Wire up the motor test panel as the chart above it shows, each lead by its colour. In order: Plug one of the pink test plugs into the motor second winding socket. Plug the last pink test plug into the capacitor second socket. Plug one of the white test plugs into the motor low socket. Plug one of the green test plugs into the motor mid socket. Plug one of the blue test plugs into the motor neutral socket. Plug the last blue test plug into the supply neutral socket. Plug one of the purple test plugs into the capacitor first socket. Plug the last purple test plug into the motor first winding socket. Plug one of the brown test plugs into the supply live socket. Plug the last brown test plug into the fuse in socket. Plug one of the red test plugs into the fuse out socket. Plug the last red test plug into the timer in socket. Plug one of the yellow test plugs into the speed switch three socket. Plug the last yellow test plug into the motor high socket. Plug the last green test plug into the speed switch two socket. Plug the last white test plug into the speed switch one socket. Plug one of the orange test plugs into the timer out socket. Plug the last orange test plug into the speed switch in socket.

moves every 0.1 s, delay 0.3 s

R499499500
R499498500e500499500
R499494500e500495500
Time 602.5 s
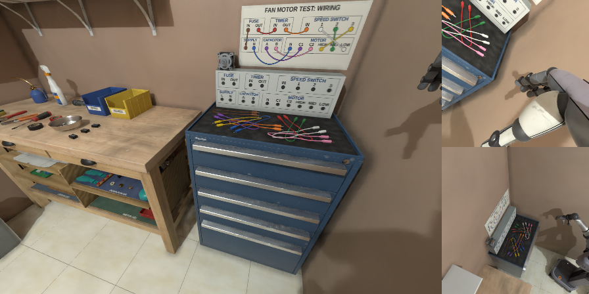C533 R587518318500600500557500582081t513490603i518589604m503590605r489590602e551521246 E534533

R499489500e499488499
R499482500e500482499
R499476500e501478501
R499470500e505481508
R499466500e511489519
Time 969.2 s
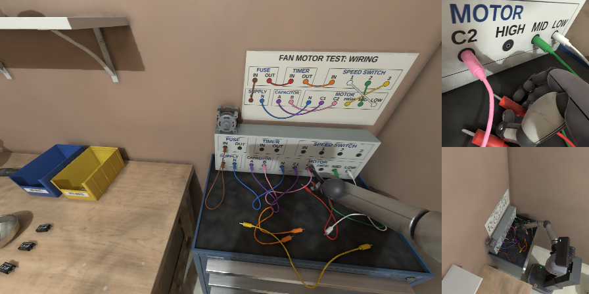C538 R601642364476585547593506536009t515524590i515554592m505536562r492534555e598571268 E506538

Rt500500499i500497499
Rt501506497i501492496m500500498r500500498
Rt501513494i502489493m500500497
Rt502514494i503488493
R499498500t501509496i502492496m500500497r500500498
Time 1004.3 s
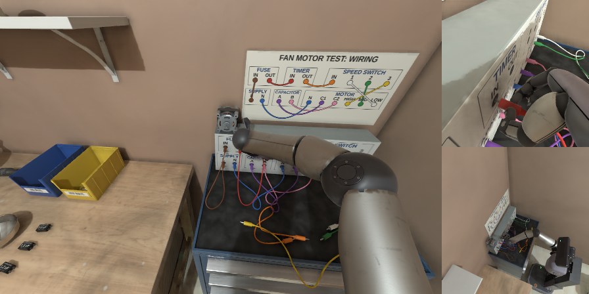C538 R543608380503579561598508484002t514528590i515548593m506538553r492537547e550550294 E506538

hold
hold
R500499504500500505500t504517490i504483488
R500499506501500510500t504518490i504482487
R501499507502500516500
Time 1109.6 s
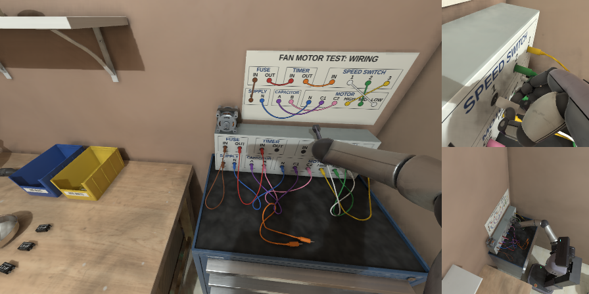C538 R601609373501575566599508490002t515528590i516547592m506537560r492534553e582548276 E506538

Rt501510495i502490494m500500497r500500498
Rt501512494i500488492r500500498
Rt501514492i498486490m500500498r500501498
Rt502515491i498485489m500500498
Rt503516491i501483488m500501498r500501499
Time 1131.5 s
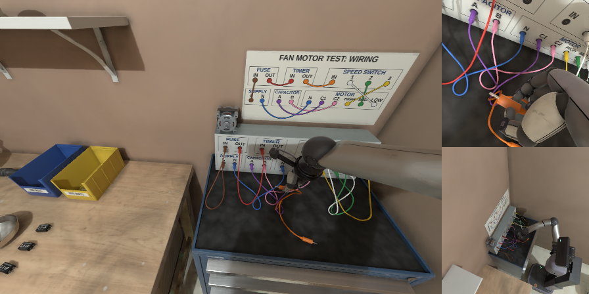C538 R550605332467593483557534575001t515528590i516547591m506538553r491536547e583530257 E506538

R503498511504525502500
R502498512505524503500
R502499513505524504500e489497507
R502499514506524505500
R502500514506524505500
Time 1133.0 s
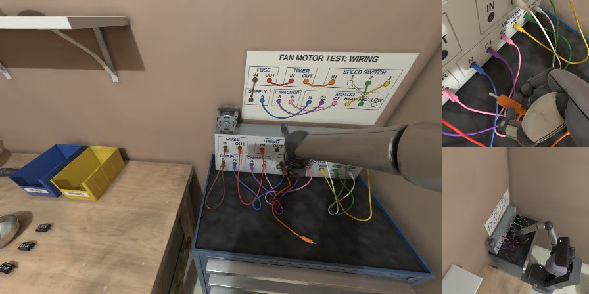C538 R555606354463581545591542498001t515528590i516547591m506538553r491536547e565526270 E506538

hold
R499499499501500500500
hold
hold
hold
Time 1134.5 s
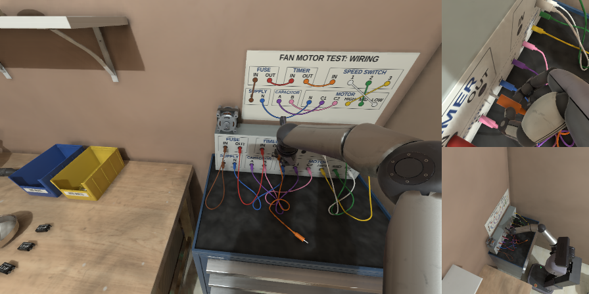C538 R556610373465576554587548489001t515528590i516547591m506538553r491536547e561537282 E506538

R499498502
R499497501
hold
R499497500
R499497501
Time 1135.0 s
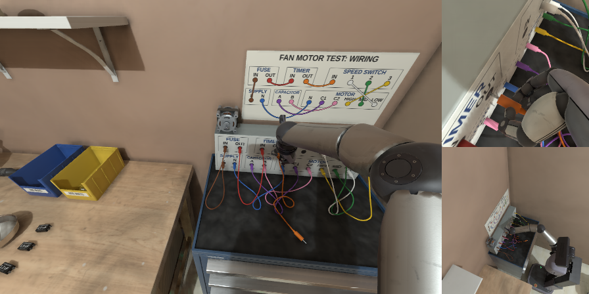C538 R556610375465576555587548489001t515528590i516547591m506538553r491536547e560539284 E506538

R499498501
hold
hold
R499499501
R499499502
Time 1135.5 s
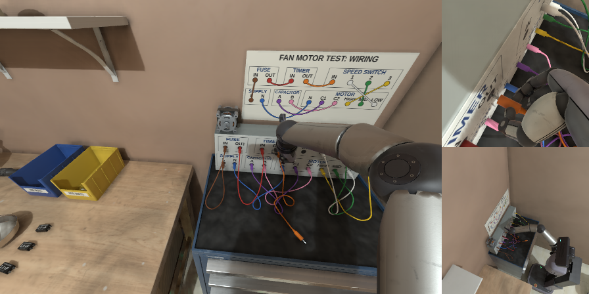C538 R556609376465576555587548489001t515528590i516547591m506538553r491536547e560539284 E506538

R499499503501501496500
R499499503501501492500e490500504
R498498504502501488500
R498498504502501486500
R498498504502501484500
R498498505502501483500
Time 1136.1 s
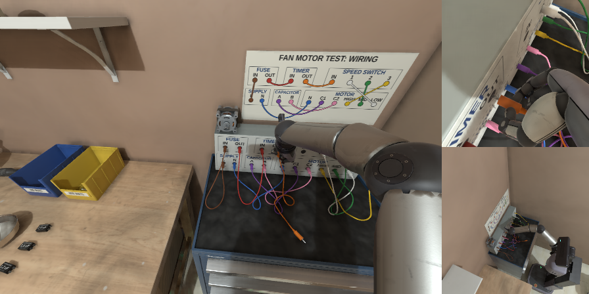C538 R556609377468577555588545488001t514528590i516547591m506538553r491536547e558539285 E506538

R497498504501501482500
R497497503501501482500
R497498504500500482500
R498498504499500484500
R498499504499500488500
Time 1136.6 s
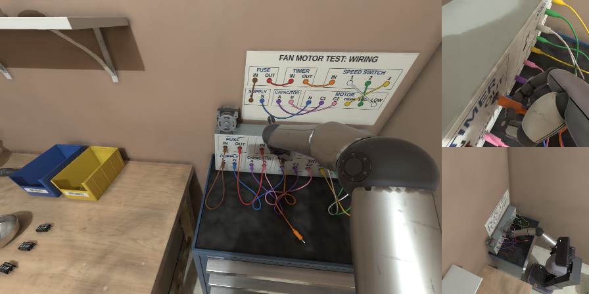C538 R557609378488581557597523488001t514529590i515547591m506538553r491536547e546539288 E506538

hold
hold
hold
R499498505500499505500t502515492i503485490r500501499
R499498506501499510500t503517491i504483489
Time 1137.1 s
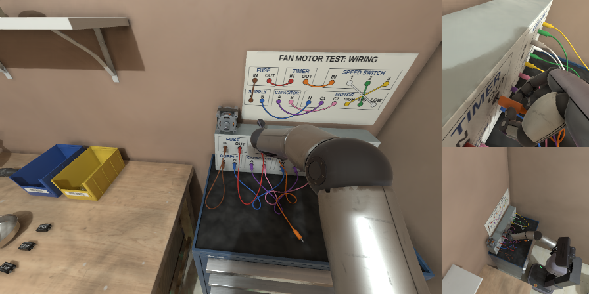C538 R557609378503583556599506487001t514529590i515548591m506538553r491536547e540540289 E506538

R499498507502499516500e525500498
R499498508502500518500e529501497
R499498508502500520500
R499499509502500521500
R499499509503499521500
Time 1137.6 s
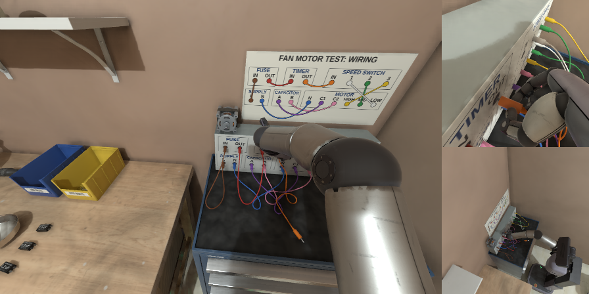C538 R557609379493582557598517487001t513529589i515548591m506538553r491537546e546540289 E506538

R499499509502499519500
R499499509501499507500
R498498509500499493500
R497498509499499483500
R497498509498500478500
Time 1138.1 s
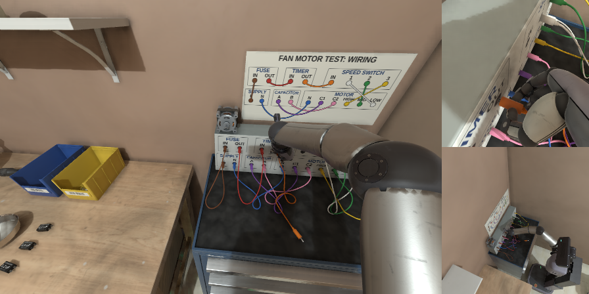C538 R557609380471576559589543488001t512529589i515548592m506538553r491537546e557541288 E506538

R497498509498499477500
R497498508498499477500
R497498506499499483500
hold
hold
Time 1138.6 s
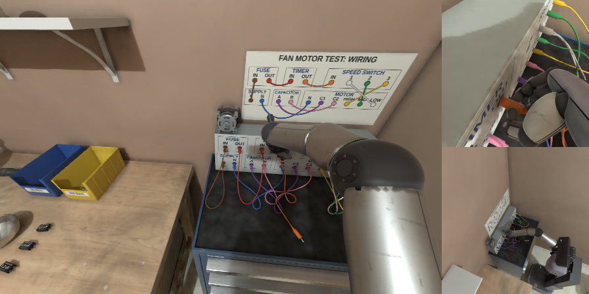C538 R557609380487581557596524487001t512529589i515548592m506538553r491537546e548541289 E506538

hold
hold
R498498501t504515492i504484489m500500501r500499501
R497498495t503507497i502492495m500499504r500499504
R497497493t502498500i500502499m499499507r500498505e503491494
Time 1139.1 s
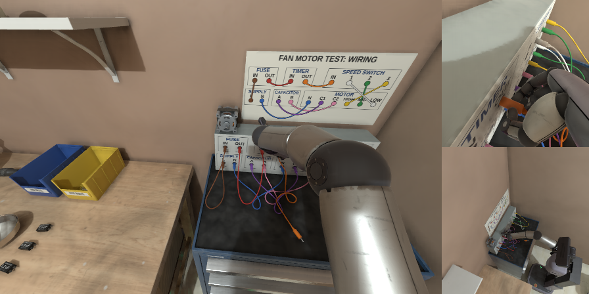C538 R557609380499583556599510487001t512530589i515548592m506538553r491537546e542542291 E506538

R497495493t501495501i499506500m499501506r500497506
R497489492t501495501i499506499m500500505r500498506
R498484490t500496501i499505499m500499503r500500505
R498478483i500502499m500499503r500501502
R498474476i500499500
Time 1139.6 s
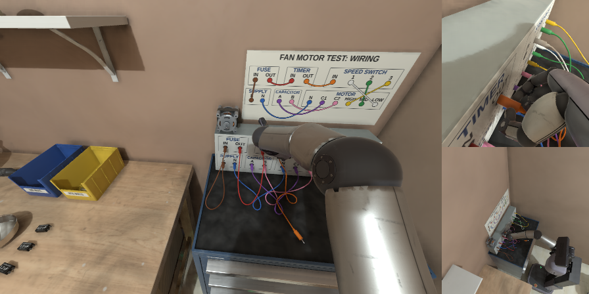C538 R557608377499583556599510488007t514526590i515553592m505537560r491533553e543539287 E506538

R497471470t500501500
R497469467t500501500
R496469467
R496471469e505475470
R497480478
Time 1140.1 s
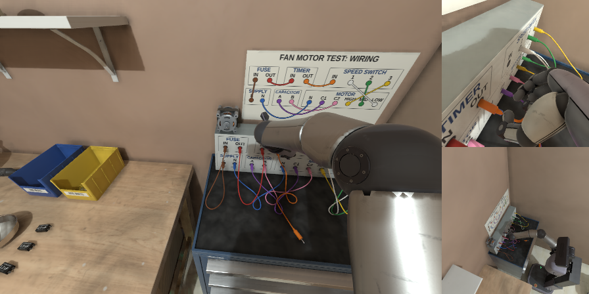C538 R556599370499583556599509488008t514524591i515555591m505536563r491534555e543531281 E506538

R498489488
hold
R499499499
hold
hold
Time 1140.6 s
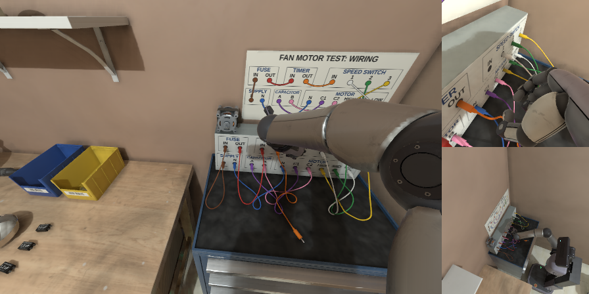C538 R555590360499583556599509488008t514525591i515554591m505536563r491534555e544521271 E506538

hold
R500499499499499500500
R501499498498498499500
R503500497495496497500
R504500496493493496500
R506501494490491495500e502498499
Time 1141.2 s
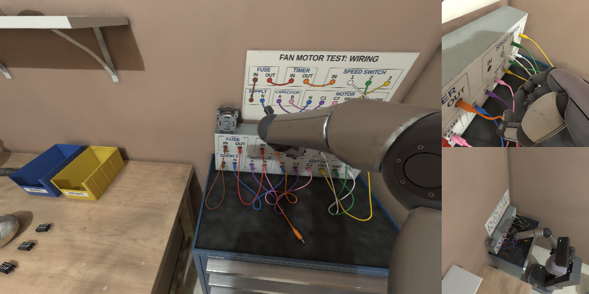C538 R555590360499583555599509489008t514525591i515554591m505536563r491534555e544521271 E506538

R507501493488489494500e501498498
R509501492485486493500e501498497
R510501490483484492500e504498497
R513501488481482491500e505498496
R514501486479480490500e506497496
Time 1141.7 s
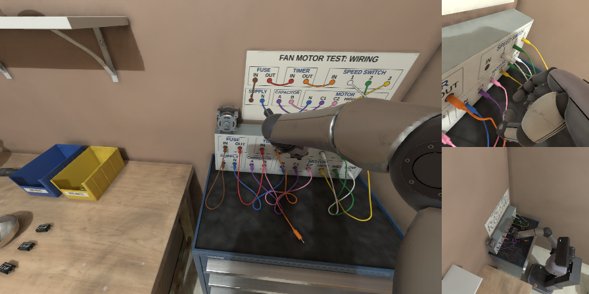C538 R558591358499590544600502499008t514525591i515554591m505536563r491534555e545521270 E506538

R515501485477478490500e506498495
R516501484476476490500e507498495
R518501482474474491500e507498494
R519500480472472491500e508497494
R521499479471471491500e508497494
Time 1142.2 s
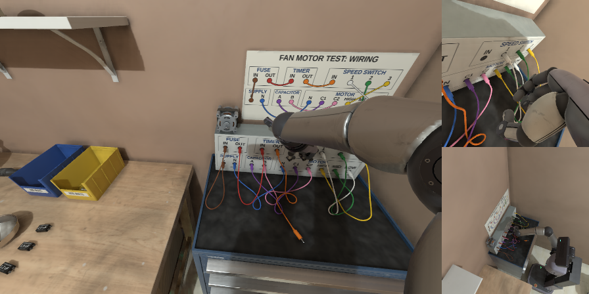C538 R565592351503599513595493531008t514525591i515554591m505536563r491534555e548520268 E506538

R521499478470469491500e508497494
R522499477470468491500e508498494
R523498476469467492500e509498493
R524497476469466493500e509498493
R524496476469465494500e509498493
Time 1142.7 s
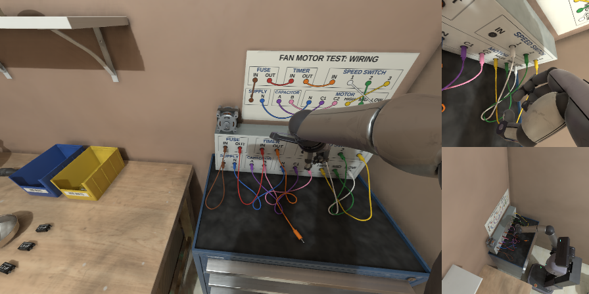C538 R573592343516597480575501566008t514525591i515554591m505536563r491534555e550519266 E506538

R524496476469465495500e509498493
R524496477469464496500e509498493
R524496479470464497500e508498494
R523496480471464498500e508498494
R522496481472465498500e508499493
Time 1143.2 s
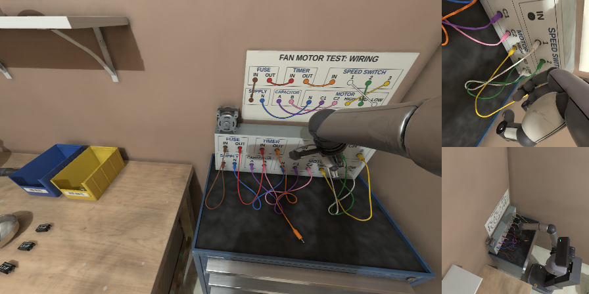C538 R584591332541579454537531587008t514525591i515554591m505536563r491534555e554518263 E506538

R521496483474465499500e508499493
R520496484475466499500e508499493
R519496486477467500500e507499494
R518497487478469501500e506499494
R516498489480471501500e506500495
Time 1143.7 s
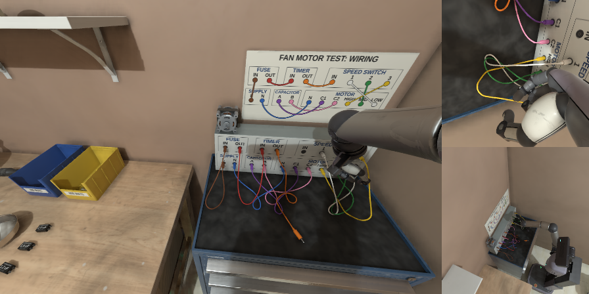C538 R595589324567558455495565576008t514525591i515554591m505536563r491534555e557517260 E506538

R514498491482473501500e506500495
R512498492484475501500e505500495
R511499493486477502500e504499495
R509499494488479502500e504499496
R507500495490482502500e504499497
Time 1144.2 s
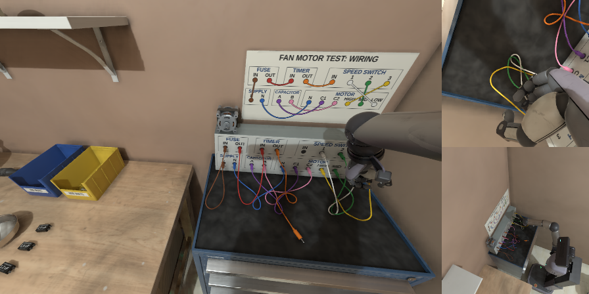C538 R603588319584548474465584542008t514525591i515554591m505536563r491534555e561517257 E506538

R506500496492485501500e503500497
R504500497493488501500e502500498
R503499497495492500500
R501499498497495500500
hold
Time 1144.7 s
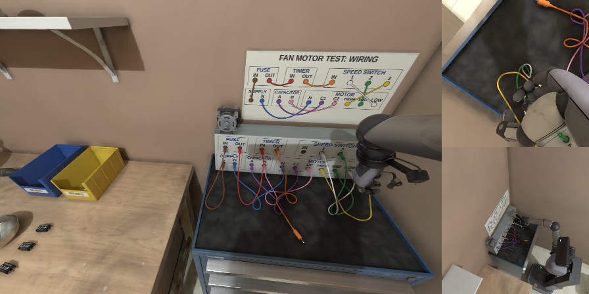C538 R607588318587547488455587521008t514525591i515554591m505536563r491534555e562517256 E506538

hold
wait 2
R498501501499500501500
R495505503496500502500
R490511506492500505500e499508518
R484519509488500508500e498514528
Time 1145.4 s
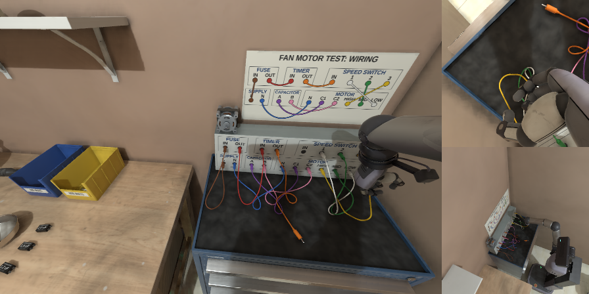C538 R608588318588547492454588515008t514525591i515554591m505536563r491534555e562517255 E506538

R476527513483500512500e497520537
R468535515480499515500e498528544
R460542515477498520500e498536549
R452548514475497524500e498544550
R446551512475496529500e498550549
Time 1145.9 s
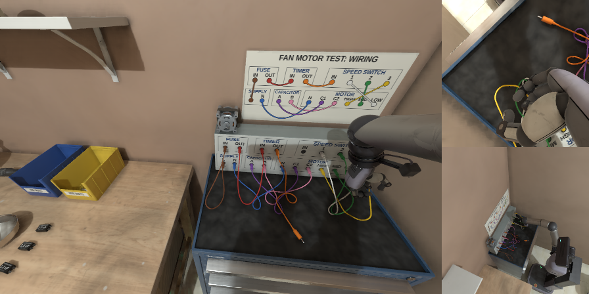C538 R603594320583553486447585504008t514525591i515554591m505536563r491534555e562521263 E506538

R442552509475495532500e497555545
R441550506477495534500e497558540
R443546502480495534500e497557533
R448539500483496533500e497554526
R456532497486497529500e497547519
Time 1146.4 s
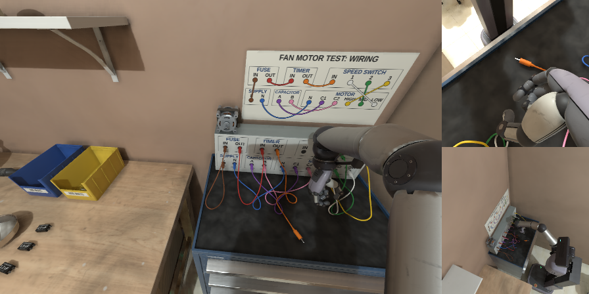C538 R581616326559573465419553473008t514525591i515554591m505536563r491534555e561543287 E506538

R465524497489497524500e498540513
R475516497493498518500e498528508
R485509497496499511500
hold
hold
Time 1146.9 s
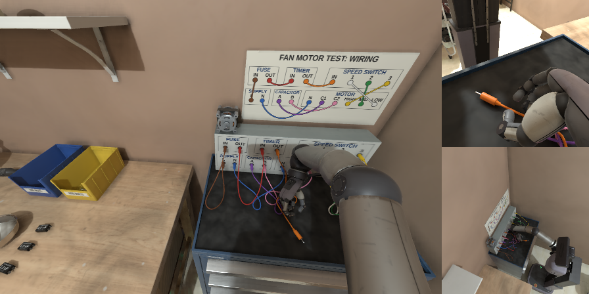C538 R561631325528582450408507461008t514525591i515554591m505536563r491534555e560562295 E506538

hold
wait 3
R499498499
hold
hold
hold
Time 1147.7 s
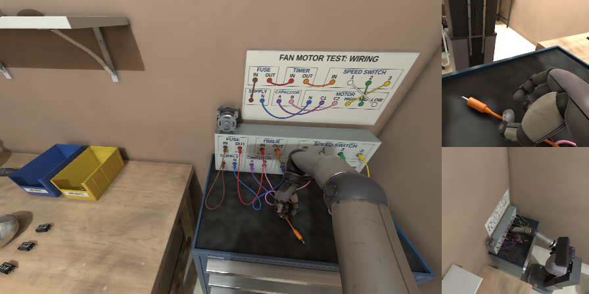C538 R558633325522582448408500460008t514525591i515554591m505536563r491534555e560564295 E506538

R501502493
R504505487
R506508482
R507508480
R506508480
R506509481500499500500
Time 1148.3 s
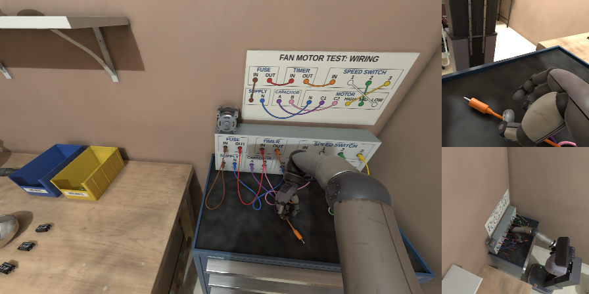C538 R559634323522582448408500461008t514525591i515554591m505536563r491534555e561562294 E506538

R504510486
R503512490
R501512494
R501510496
R500508497
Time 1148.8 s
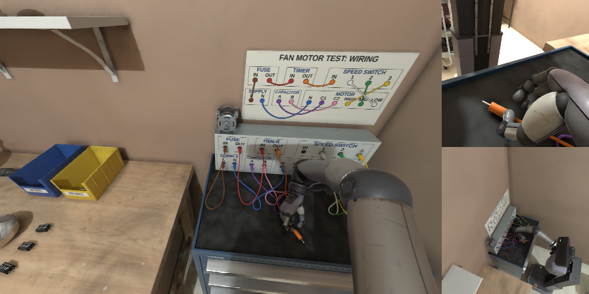C538 R562638316523582448408500460008t514525591i515554591m505536563r491534555e564559293 E506538

R500506498
hold
hold
hold
hold
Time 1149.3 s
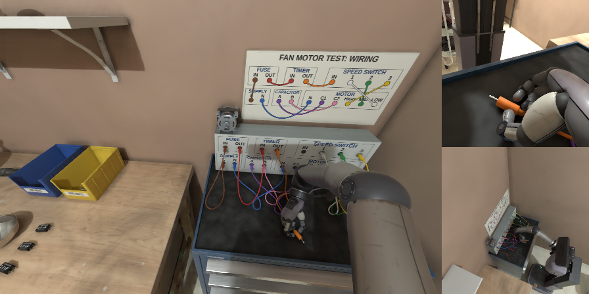C538 R563642314523582448408500460008t514525591i515554591m505536563r491534555e564561293 E506538

Rt500499500
Rt500504500i500495500
hold
Ri501495500
Ri501495500
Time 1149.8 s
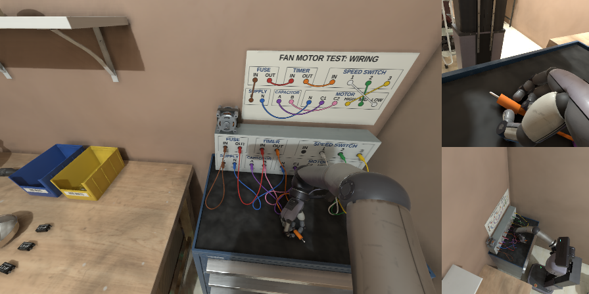C538 R563642314523582448408500460008t515525591i515554591m505536563r491534555e564561293 E506538

Rt500501498i501496498m500500499
Rt501508496i502491495m500500498r500500498
R499500499t501512494i502488493m500500497
Rt501509496i501492496m500500497r500500498
R499498499t501506498i500495498m500500497r500500498
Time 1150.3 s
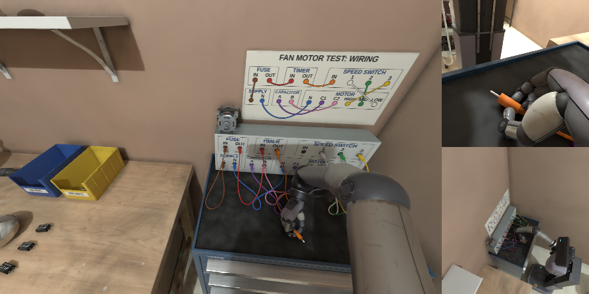C538 R563642314523582448408500460003t515527591i516549592m505536563r491534555e564561293 E506538

R499495499t501507497i500493497m500500497r500500498
R499491499r500500498
R499486499t501506497i501493497m500500497r500500498
R498481499r500500498
R498476499m500500497r500500498
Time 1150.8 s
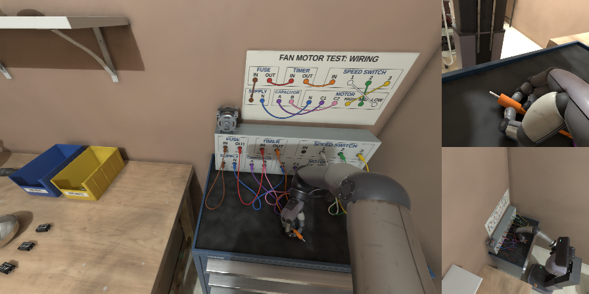C538 R563642314523582448408500460001t515528590i516548592m505536558r491534552e564561293 E506538

R499476499
R499483499m500501498r500501498
hold
hold
Rt501507497r500501499
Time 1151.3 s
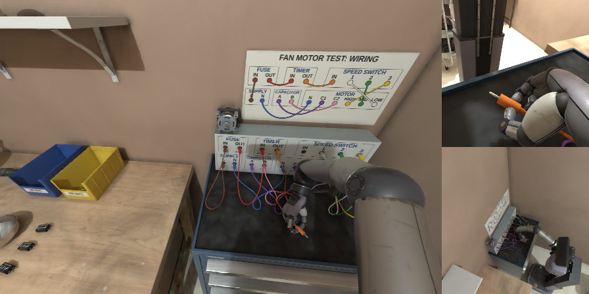C538 R563634314523582448408500460002t514528590i516548592m505536554r491534549e565555291 E506538

hold
R499499499500501500500
R499497500501507501500
R500494500502514502500
R500491500503521502500
R501490500503524502500
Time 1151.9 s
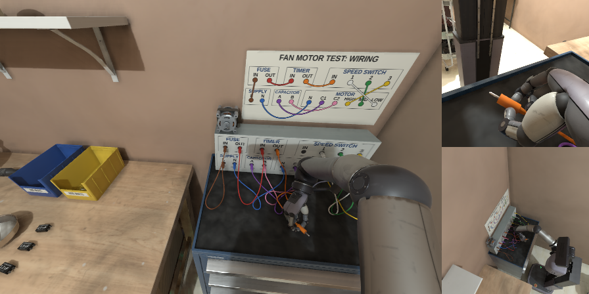C538 R563633314522582448408500460002t514528590i516548592m505537553r491536547e565554290 E506538

R501490500503525502500
R501490500503525502500e516486484
R500490500503525501500
R500490500503525500500
R500490500502525500500
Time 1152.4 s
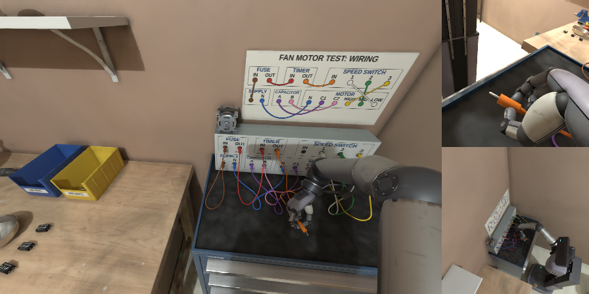C538 R562630315504585447401498489002t514528590i516548592m505537553r491536547e573550285 E506538

R501490500502524500500
R501490500502524500500
R501490500502525499500
R501490500501525498500
R501490500500525498500
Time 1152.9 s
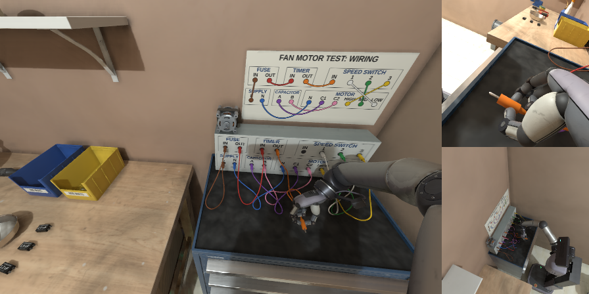C538 R562626315487586451402498522002t514528590i516548592m505537553r491536547e577544278 E506538

R501491500499525497500
R501491501498525497500
R501491501498524497500
R502491501497524498500e496484485
R502491501496524498500
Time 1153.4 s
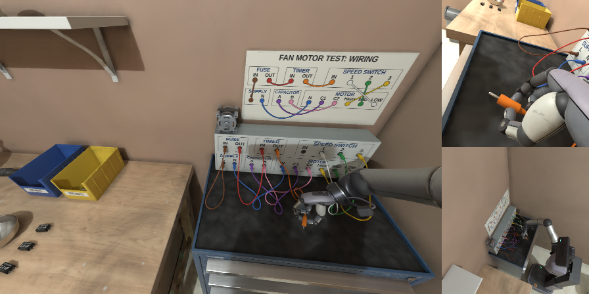C538 R563623316473587460416499555002t514528590i516548592m505537553r491536547e581537269 E506538

R503491502495524498500
R503492503493524498500
R503492503492523499500
R504492503490523499500
R504492504490523500500
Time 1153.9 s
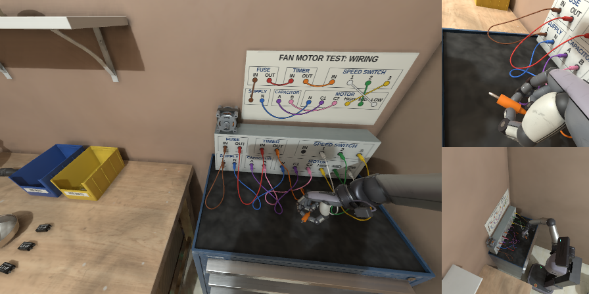C538 R564619317462586467443506582002t514528590i516548592m505537553r491536547e579530262 E506538

R505493503489522501500
R505493504489522502500
R507492504489522503500
R508491504490522504500
R511489504490522506500
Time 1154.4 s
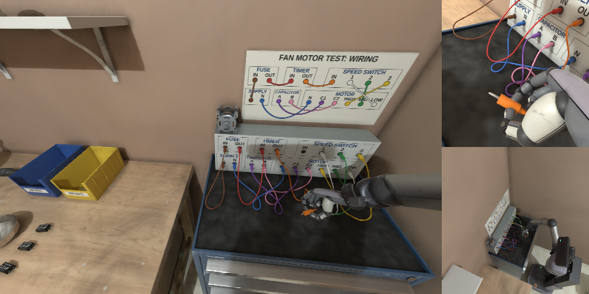C538 R566616319451582469473519594002t514528590i516548592m505537553r491536547e574525261 E506538

R514487505490521508500e494498503
R519484509492519511500e501503504
R523483513495517514500e510508504
R522485516498518515500e515510501
R518488517500520514500
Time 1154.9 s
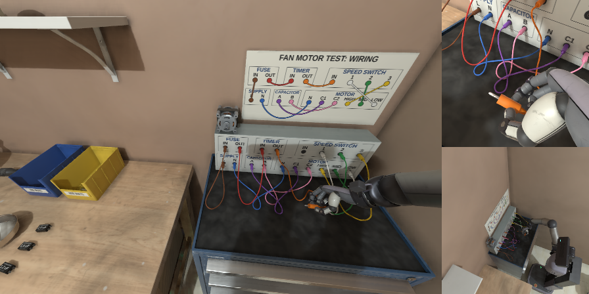C538 R569612320438574475499532595002t514528590i516548592m505537553r491536547e571524262 E506538

R512492516501521513500
R508493516502522511500
R506494515502523509500
R505495514501524507500
R504496513500525504500
